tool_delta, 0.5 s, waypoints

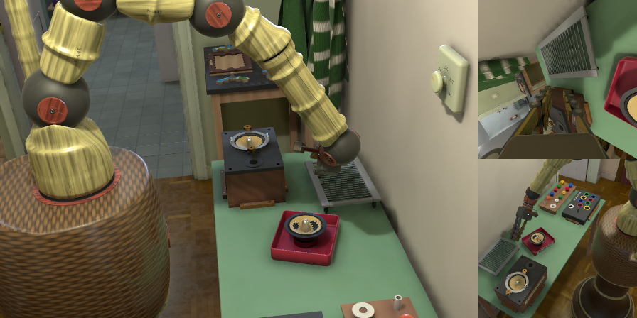R 155 798 1328, -9 62 78, -20 76 -62, 27. Base. Camera 956, -4 50 86, 100 7 0

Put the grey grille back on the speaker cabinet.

R613586482555492469500 B500500500
